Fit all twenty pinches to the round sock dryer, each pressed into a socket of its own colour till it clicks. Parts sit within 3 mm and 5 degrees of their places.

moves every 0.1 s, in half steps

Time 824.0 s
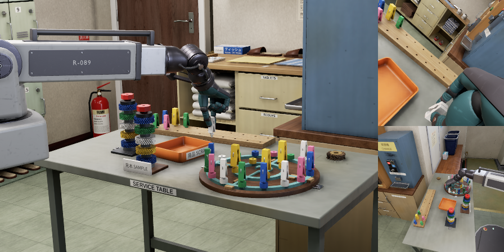C514 R514605687500600500556500583000t515537621i516563622m507533570r492528564l483531557e480552652

R537520407
R531528420
R521532450
R511528479498500499500
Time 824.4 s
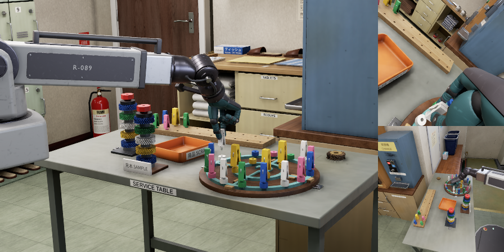C514 R520611673500600500556500583000t515537621i516563622m507533570r492528564l483531557e484556639

R502518494
hold
hold
R502500501t502512496
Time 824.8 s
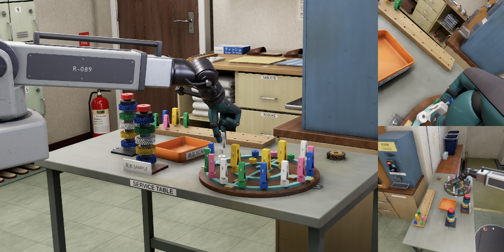C514 R520612673500600500556500583000t515537621i516563622m507533570r492528564l483531557e484558638

hold
hold
R501500503
hold
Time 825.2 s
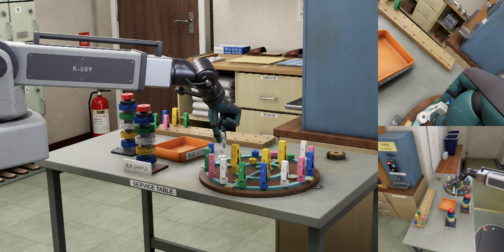C514 R520612673500600499556500583000t515537622i516563622m507533570r492528564l483531557e484558639

hold
R502502501
hold
hold
R500504500
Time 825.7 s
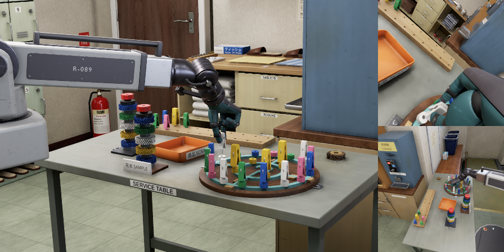C514 R520612673500600499556500583000t515537622i516563622m507533570r492528564l483531557e485558639

R501510498501500503500
R503512499
R502512501
R502512501
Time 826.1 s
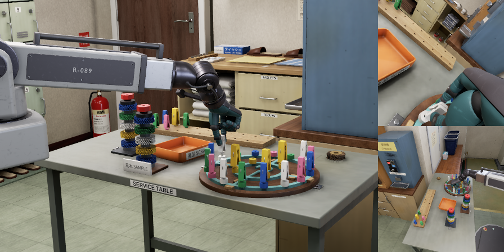C514 R520614673499600500556500583000t515537622i516563622m507533570r492528564l483531557e485560639

R502512501
hold
R500502500
hold
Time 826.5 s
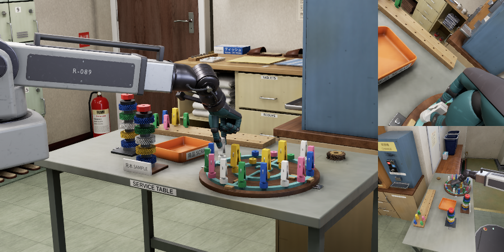C514 R520616673499600500556500583000t515537622i516563622m507533570r492528564l483531557e485561639

hold
R502508501t503517493i502486496m500500501r499501499
R502516501t505529485i505473490m500500502r499501500l501500502
R502522501t507537477i508462482
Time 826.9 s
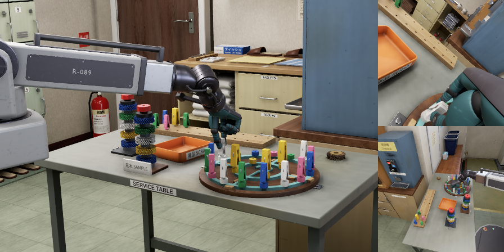C514 R520617673499600500556500583000t516538621i516563622m507533571r492529564l483531557e485562639

R502530501t506537477i508461481m501500500r500500499l501500501
R502530501t506537476m500500499
R504530502
R504524502m500500499
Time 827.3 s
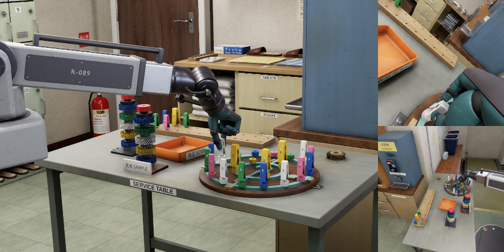C514 R519617673500600501556499583000t516538621i516562622m507533571r492529565l483531557e485563639

R504516502
R502514501
R502516501
hold
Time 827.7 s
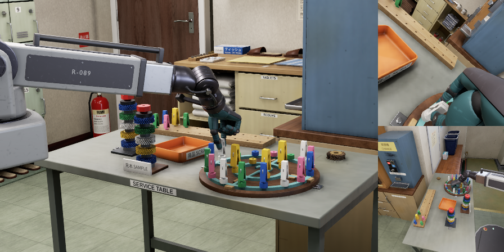C514 R519617673500600501556500583000t516538621i516562622m507533570r492529565l483531557e485562639

hold
R502506501
R502498501
R502498501
hold
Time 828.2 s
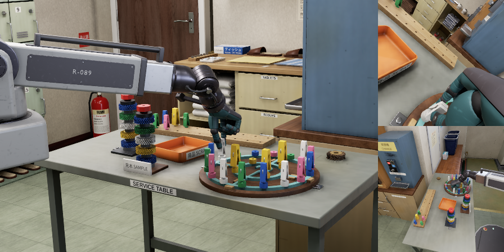C514 R519617673499600500556500583000t516538621i516562622m507533570r492529565l483531557e485562638

hold
R502502501t502521490i503479493l501500500
Rt500499500i500499500r500499500l501500500
R502502501i500501500r500500501l500500501
Rr500501500l500500501
R502492501t500500499i500501500r500501500
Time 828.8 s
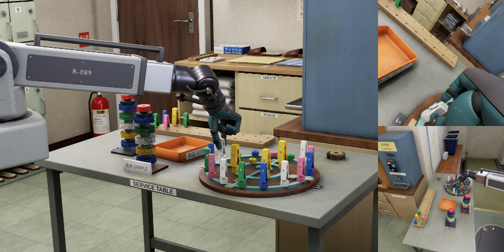C514 R519617673499600500556500583000t516535621i516564622m507533570r493529565l483531557e485562639

R501480503r500500499
R498464514t500498500i500503500
R494456530t500497500i500502500
R485466561i500501500
